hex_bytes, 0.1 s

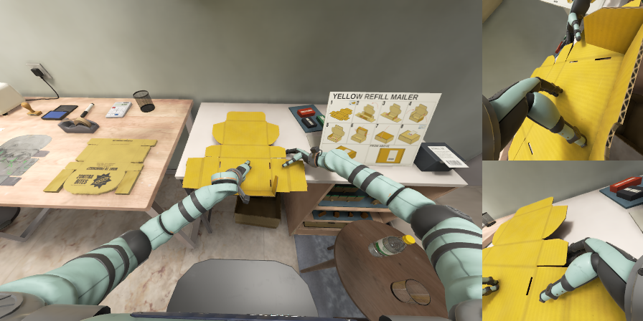R 186 543 460, -88 47 -4, 9 25 97, 76, tips 13 -5 105, 18 84 106, 3 84 105. L 10 561 380, 2 95 30, -49 27 -83, 81, tips 12 11 103, 18 -88 105, 3 -90 105. Base. Head 1 47. Camera 574, 0 77 64, 100 0 0

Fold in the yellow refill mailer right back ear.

80481E7F989E75671E1AF80081A80080080080080080D8007FB7FA81275585F7FF000800800800800800800800800800800800800800800
